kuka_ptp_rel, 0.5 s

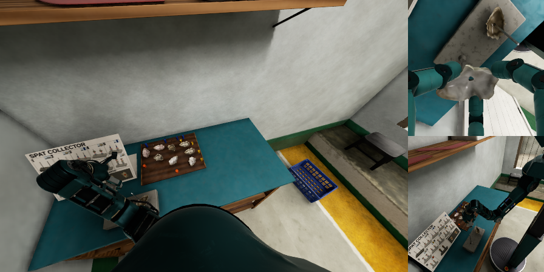R joints -59 33 110 -23 -112 -160, 342 357 257, -5 -6 -100, -92 -39 7, 41, tips 0 -28 152, 24 14 152, -27 15 152. Torso joints 776. Base. Camera 107 -8 826, 64 -6 -77, -10 -100 0

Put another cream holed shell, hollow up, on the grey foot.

PTP_REL {A1 -6.53, A2 3.90, A3 -8.42, A4 1.09, A5 4.47, A6 2.61}
GRIP(26.2)
